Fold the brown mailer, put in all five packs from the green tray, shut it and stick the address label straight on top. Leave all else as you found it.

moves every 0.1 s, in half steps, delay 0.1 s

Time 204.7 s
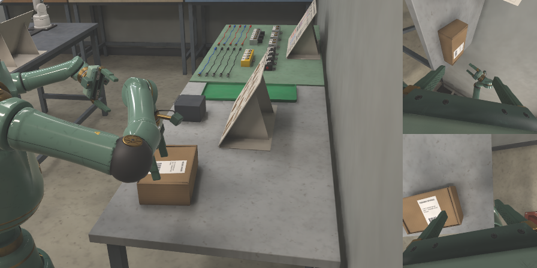C527 R469660512517598499492500400110e463612441 L418647612569527433534406498110e313639623

done
